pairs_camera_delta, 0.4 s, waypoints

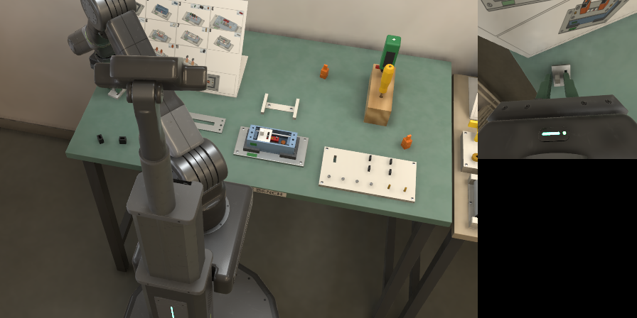R -393 -229 1914, -1 60 80, 88 38 -27, 24. Base. Camera 1432, 2 -60 -80

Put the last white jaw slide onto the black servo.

position x=+0 y=+0 z=+0 rotation rx=+0.0 ry=-0.4 rz=+0.3 grip=-24 | base forward=+0 left=+0 turn_left=+0.0
